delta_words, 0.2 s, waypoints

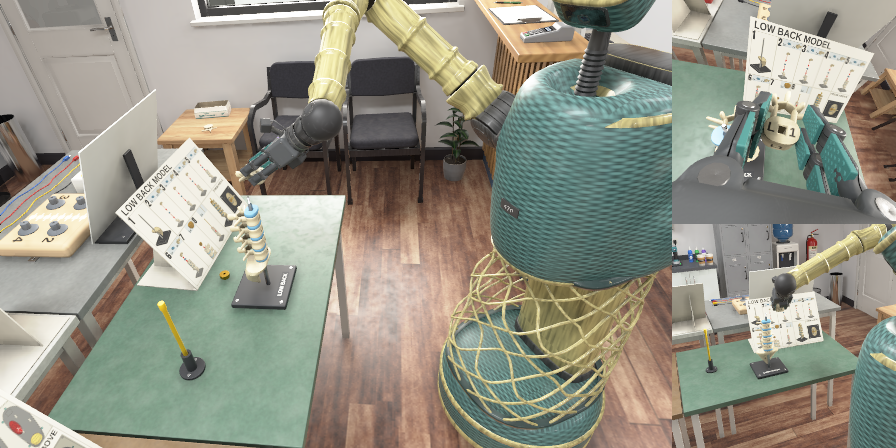R -234 517 929, -76 60 24, 30 -1 95, 40. Base. Camera 860, -5 60 80, 100 8 0

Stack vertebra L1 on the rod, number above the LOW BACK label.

R left 11 up 22 near 44 ccw 7 close 12 B500500500
